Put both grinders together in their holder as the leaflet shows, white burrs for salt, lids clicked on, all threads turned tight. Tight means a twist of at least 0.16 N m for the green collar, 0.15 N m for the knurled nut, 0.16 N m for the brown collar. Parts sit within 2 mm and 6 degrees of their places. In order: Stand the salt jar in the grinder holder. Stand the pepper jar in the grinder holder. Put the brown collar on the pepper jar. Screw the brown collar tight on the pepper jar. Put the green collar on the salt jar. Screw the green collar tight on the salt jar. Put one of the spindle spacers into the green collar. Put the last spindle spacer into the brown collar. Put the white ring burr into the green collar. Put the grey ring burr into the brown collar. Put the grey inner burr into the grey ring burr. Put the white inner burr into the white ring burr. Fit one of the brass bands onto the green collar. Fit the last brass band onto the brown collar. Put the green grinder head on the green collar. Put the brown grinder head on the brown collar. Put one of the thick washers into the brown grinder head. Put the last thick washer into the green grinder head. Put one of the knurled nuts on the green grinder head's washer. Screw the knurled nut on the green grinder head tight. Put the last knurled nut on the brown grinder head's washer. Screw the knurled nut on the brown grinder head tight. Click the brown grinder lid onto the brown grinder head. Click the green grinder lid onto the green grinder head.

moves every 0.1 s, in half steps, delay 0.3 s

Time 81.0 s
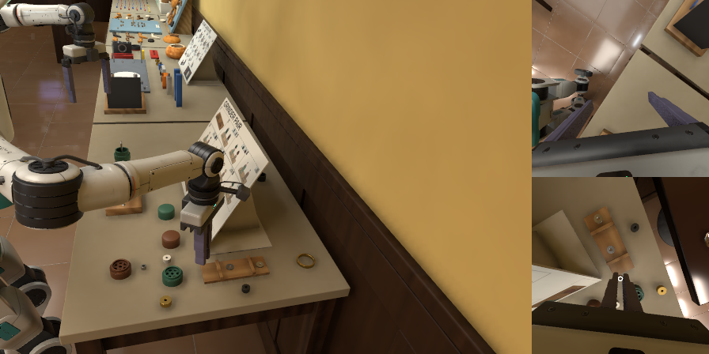C530 R479663428501600500473500404011e433584369 L364630579500600500552500585128e290575587

R420468602500480502500e529468567
R420468602500478502500
R420468602502478501500
R420468600502480501500
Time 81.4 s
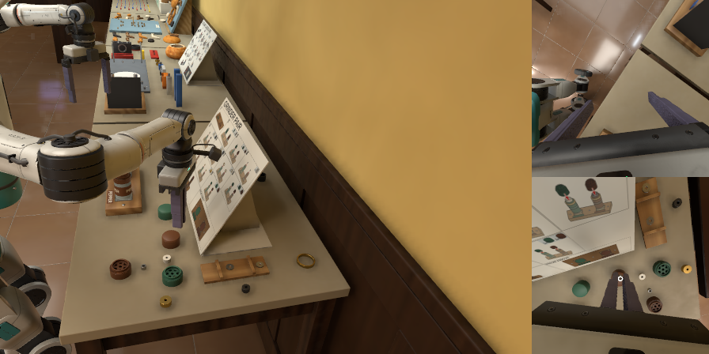C530 R461655451501600499489500401011e439578380 L364630579500600500552500585128e290575587

R420468600500480502500e512466600
R420468602500480502500e504464606
R422468602502480501500e496470608
R422466602502478501500e488474608
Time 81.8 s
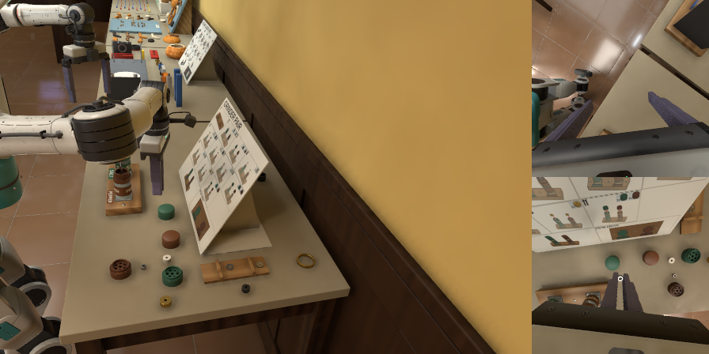C530 R443648473501600500505500400011e445571399 L364630579500600500552500585128e290575587

R420468602502478501500
R422470600502480501500
R432476585500482500500
R447484569500486500500
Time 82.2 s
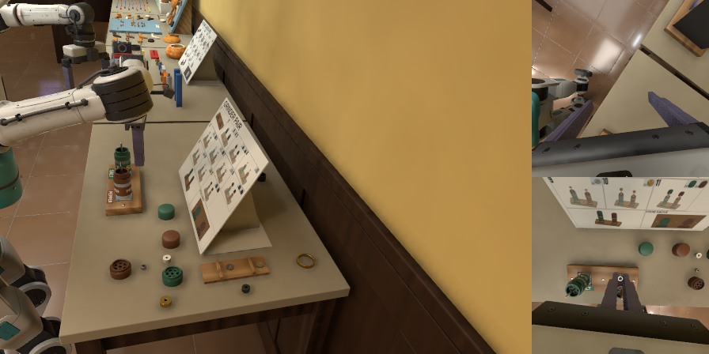C530 R426641496500600499521499402011e444564424 L364630579500600500552500585128e290574587

R465494548502492501500
R478502528502494501500
R489504515
R496502507
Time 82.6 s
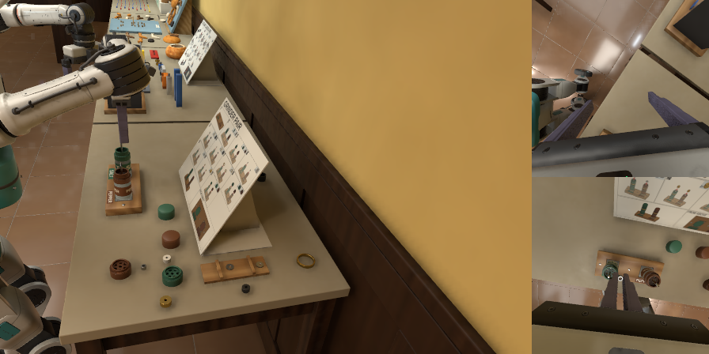C530 R410635515500600499534499406011e437561446 L364630579500600500552500585128e290575587

R499500502502500500500
R500500500
hold
hold
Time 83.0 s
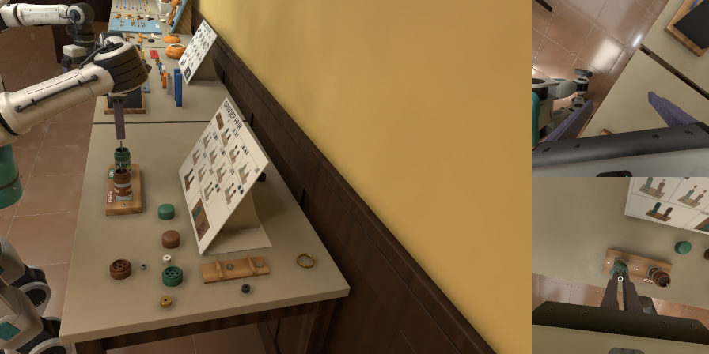C530 R407636519500600500537500407011e435562450 L364630579500600500552500585128e290575587

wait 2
R500504500
R502508500
R502510500
R500510500
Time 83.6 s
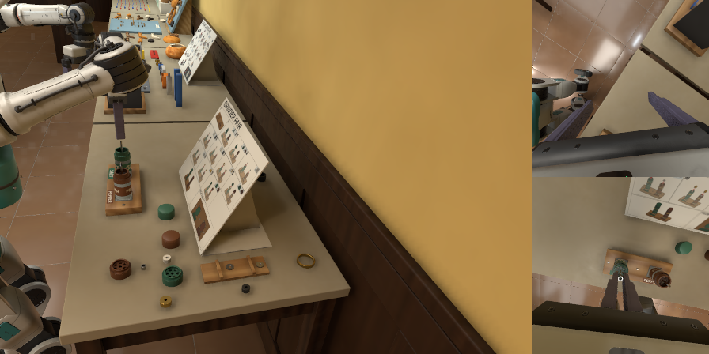C530 R407636519500600500537500407011e435562450 L364630579500600500552500585128e290575587

R500512500
R500512500
R500512500
R500514500
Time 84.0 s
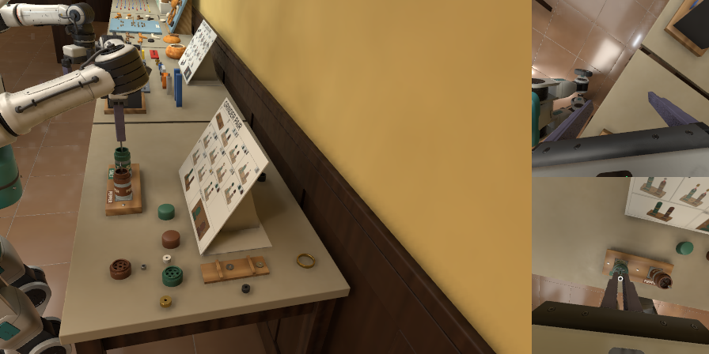C530 R407638519500600500537500407011e435563450 L364630579500600500552500585128e290575587

R500512500
R500510500
R500510500
R500512500
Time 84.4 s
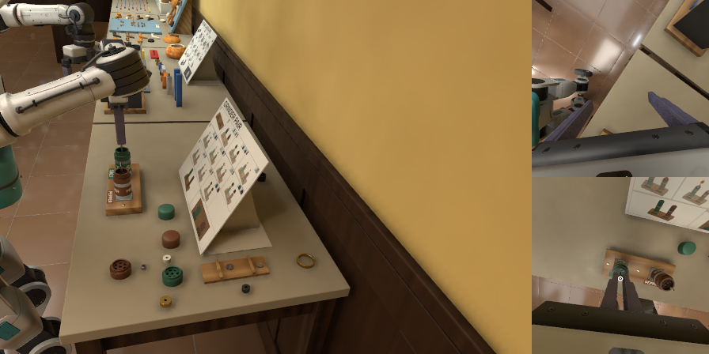C530 R407640519500600500537500407011e435564450 L364630579500600500552500585128e290575587

R500512500
R500510500
R500510500
R500512500
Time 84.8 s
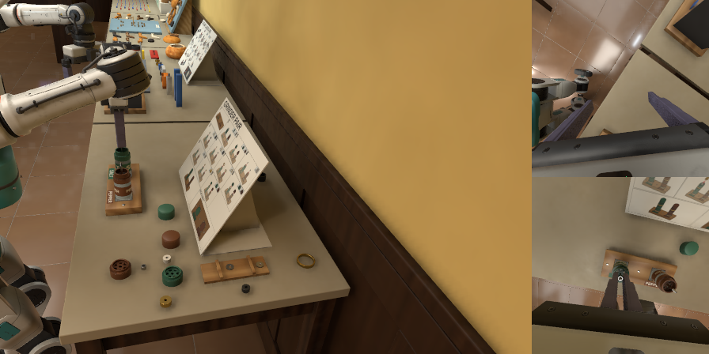C530 R407643519500600500537500407011e436565450 L364630579500600500552500585128e290575587

R500510500
hold
hold
hold
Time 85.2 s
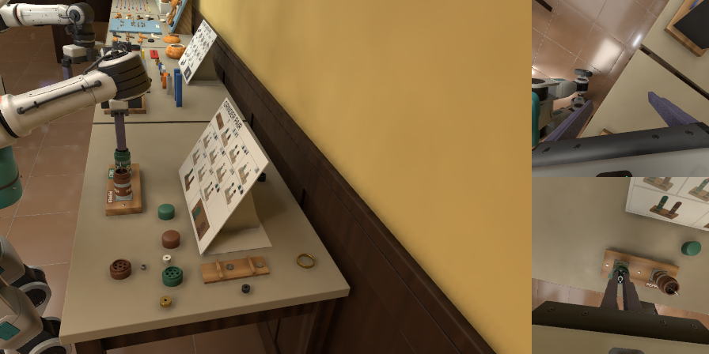C530 R407645519500600500537500407011e436566451 L364630579500600500552500585128e290575587

R500500500500500500511
hold
hold
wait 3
R500494500500500500506
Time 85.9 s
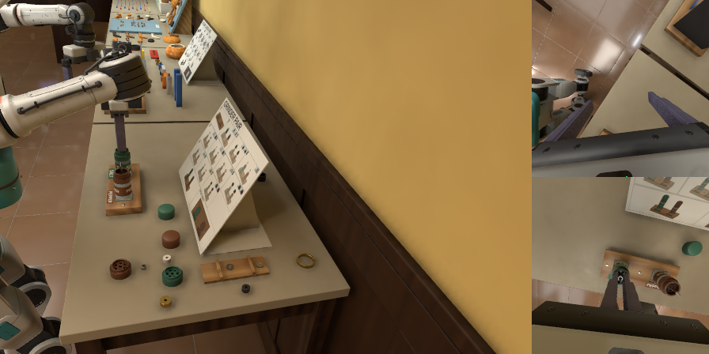C530 R407646519500600500537500407014e436567451 L364630579500600500552500585128e290575587

R500482500
R501466498
R504450491
R513446470
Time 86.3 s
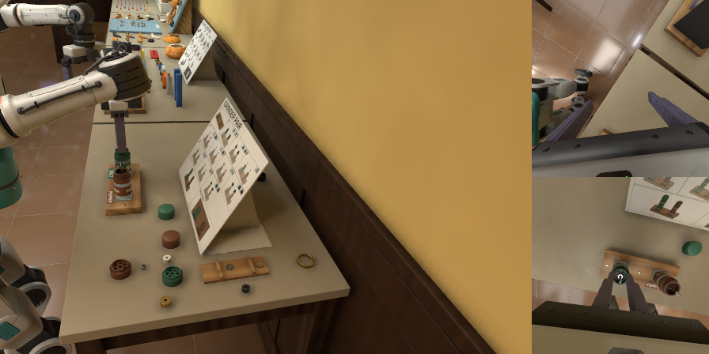C530 R407646519500600500537500407028e436566451 L364630579500600500552500585128e290575587

R526458440
R536474413500502500500e525482411
R545490392498504500500e528490388
R549498381498504500500
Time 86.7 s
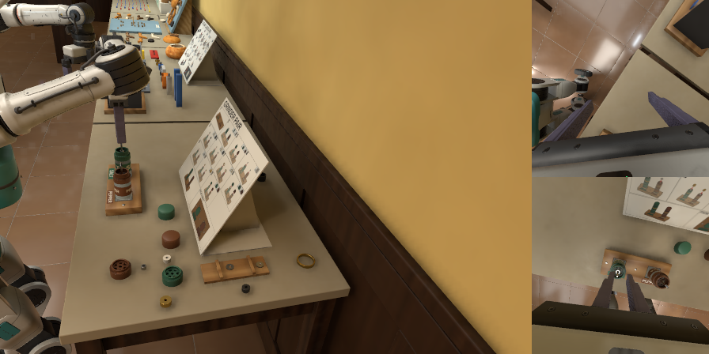C530 R408636516500600500537500407028e436562446 L364630579500600500552500585128e290575587

R550500376
R552502376498502500500
R552504378498504500500
R549516381496504501500
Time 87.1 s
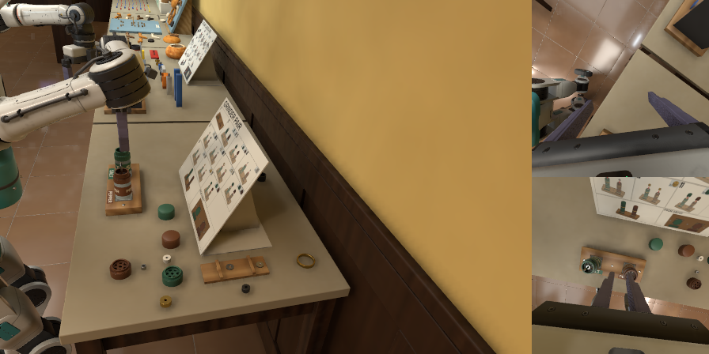C530 R418632494500600501535501406028e443560422 L364630579500600499552500585128e290575587

R546532386
R545552392498502499500
R545568398498504499500
R541576401
